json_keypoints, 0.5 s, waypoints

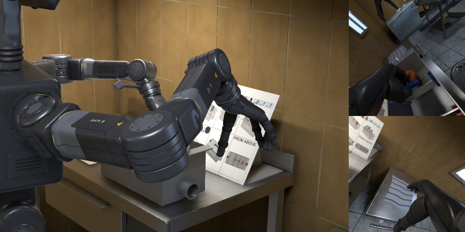R 428 -334 274, 0 0 -100, 100 0 0, 96, tips 15 -12 123, 21 106 124, 4 106 125, -13 107 122, -28 104 102. L 446 100 148, -1 0 -100, -19 98 0, 7, tips 15 -35 124, 24 -57 125, 6 -57 125, -10 -42 56, -22 -42 51. Base. Camera -317 -1337 723, 47 83 -29, 87 -49 1
{"right": {"points": [428.7, -334.0, 393.6, 370.3, -334.0, 273.8, 486.3, -334.0, 273.4], "thumb": [15.0, -12.0, 123.1], "index": [21.1, 105.6, 124.2], "middle": [4.0, 106.3, 125.3], "ring": [-12.5, 106.7, 121.6], "little": [-28.1, 104.4, 102.2]}, "left": {"points": [447.3, 99.5, 268.1, 443.3, 112.8, 148.1, 448.4, 86.5, 148.0], "thumb": [15.4, -35.3, 123.9], "index": [23.5, -57.0, 125.1], "middle": [5.9, -57.1, 124.9], "ring": [-10.4, -42.1, 56.2], "little": [-21.8, -41.6, 51.2]}, "base": [0.0, 0.0, 0.000]}

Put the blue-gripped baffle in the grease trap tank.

{"right": {"points": [428.2, -334.1, 393.3, 369.9, -334.1, 273.4, 485.9, -334.1, 273.1], "thumb": [14.9, -12.0, 123.1]}, "left": {"points": [447.2, 99.5, 260.1, 444.0, 109.5, 140.1, 447.8, 89.9, 140.1], "thumb": [15.4, -34.2, 124.0], "index": [23.4, -58.0, 125.0], "middle": [6.0, -58.1, 124.9], "ring": [-10.4, -41.2, 56.2], "little": [-20.7, -39.8, 52.7]}, "base": [0.1, -0.2, 0.000]}
